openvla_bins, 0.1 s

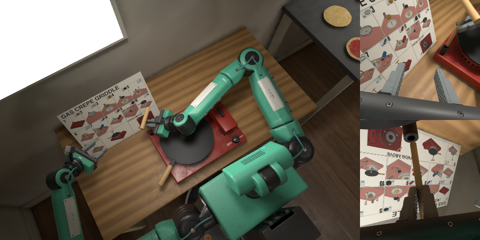R -141 16 1147, -77 0 64, -28 90 -34, 10. L -341 115 1065, 41 -46 79, 88 43 -21, 50. Base. Camera 1280, -4 -36 -93

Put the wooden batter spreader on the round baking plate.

128 129 130 128 128 128 0 128 128 128 128 128 128 115 128 128 128
